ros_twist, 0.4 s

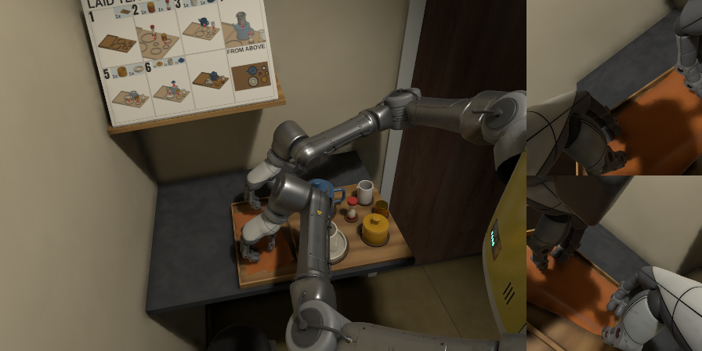R 642 -304 937, -5 -2 -100, 89 45 -5, 24, tips 15 30 134, 25 71 135, 7 71 135, -11 71 131. L 613 -153 915, -9 -4 -100, -90 -42 10, 24, tips 15 -31 134, 25 -71 135, 6 -70 136, -11 -71 131. Base. Camera 368 418 1744, 26 -70 -67, -96 -25 -11

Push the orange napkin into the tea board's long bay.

right_twist: {linear: {x: 0.000, y: 0.000, z: 0.000}, angular: {x: 0.00, y: 0.00, z: 0.00}}
right_gripper: {position: 0.024}
right_thumb: {thumb_x: 0.000, thumb_y: 0.000, thumb_z: 0.000}
right_index: {index_x: 0.000, index_y: 0.000, index_z: 0.000}
right_middle: {middle_x: 0.000, middle_y: 0.000, middle_z: 0.000}
right_ring: {ring_x: 0.000, ring_y: 0.000, ring_z: 0.000}
left_twist: {linear: {x: 0.048, y: 0.043, z: 0.016}, angular: {x: -0.02, y: 0.06, z: -0.07}}
left_gripper: {position: 0.023}
left_thumb: {thumb_x: 0.000, thumb_y: 0.000, thumb_z: 0.000}
left_index: {index_x: 0.000, index_y: 0.000, index_z: 0.000}
left_middle: {middle_x: 0.000, middle_y: 0.000, middle_z: 0.000}
left_ring: {ring_x: 0.000, ring_y: 0.000, ring_z: 0.000}
cmd_vel: {linear: {x: 0.000, y: 0.000}, angular: {z: 0.000}}
